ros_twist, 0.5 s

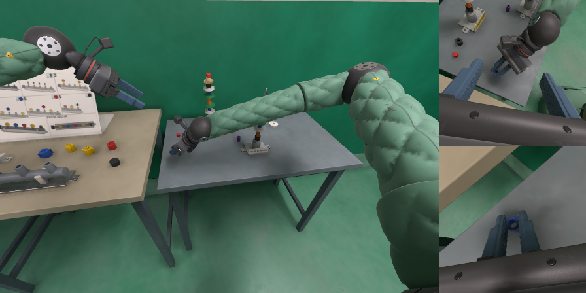R 733 84 55, 38 60 -71, 85 -53 0, 17. L 688 148 316, 16 -69 -71, -97 -23 0, 80. Camera 147 -12 542, 76 -14 -64, -18 -98 0

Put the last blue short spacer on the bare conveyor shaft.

right_twist: {linear: {x: 0.002, y: -0.156, z: 0.172}, angular: {x: 0.01, y: 0.01, z: -0.14}}
right_gripper: {position: 0.007}
left_twist: {linear: {x: -0.001, y: 0.000, z: 0.001}, angular: {x: 0.00, y: 0.00, z: 0.00}}
left_gripper: {position: 0.080}
